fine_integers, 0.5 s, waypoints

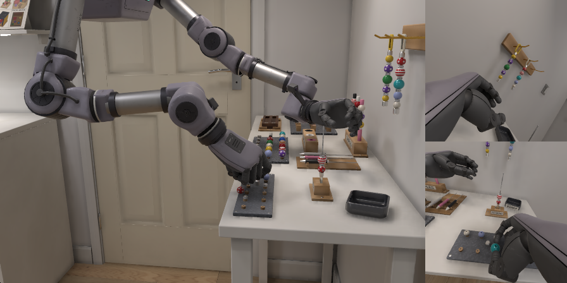R 411 -294 29, 5 44 -90, 97 -25 -7, 5, tips 15 32 108, 22 61 109, 5 43 68, -12 41 61, -27 39 55. L 619 -186 142, 0 -98 -19, -95 6 -29, 21, tips 15 -29 125, 22 -65 126, 5 -65 125, -12 -65 122, -32 -65 109. Base. Camera 481 -1140 338, -17 95 -25, 99 17 -2
41102,-29362,2919,-22083,-16869,-4486,493,1515,3227,10799,2215,6099,10943,500,4340,6843,-1151,4114,6086,-2733,3856,5491,61944,-18610,14180,11674,-15938,13078,2071,1526,-2903,12466,2204,-6476,12552,500,-6472,12537,-1238,-6506,12177,-3186,-6515,10929,0,0,0

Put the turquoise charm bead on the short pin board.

41069,-29435,1865,-22085,-16865,-4484,176,1623,3404,10788,2218,5846,10882,500,4336,6906,-1137,4117,6144,-2710,3862,5483,61941,-18610,14180,11674,-15938,13077,2040,1528,-2988,12419,2198,-6471,12515,500,-6476,12542,-1265,-6506,12181,-3177,-6546,10928,0,-9,0
